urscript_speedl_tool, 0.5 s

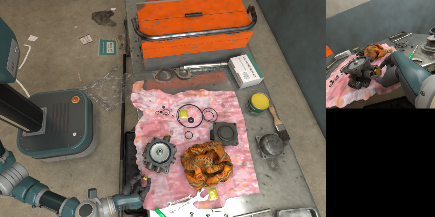R -60 811 67, 44 47 76, 90 -21 -38, 12, tips 16 27 124, 15 64 125, 7 45 63, -10 43 56, -22 42 51. Camera 862, 1 91 41, 100 -2 0

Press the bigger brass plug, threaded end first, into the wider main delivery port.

speedl(in_tool([-0.009, -0.009, 0.034, 0.02, 0.02, 0.00]), a=5)
rq_move(255)
set_thumb([0.000, 0.000, 0.000])
set_index([0.000, 0.000, 0.000])
set_middle([0.000, 0.000, 0.000])
set_ring([0.000, 0.000, 0.000])
set_little([0.000, 0.000, 0.000])
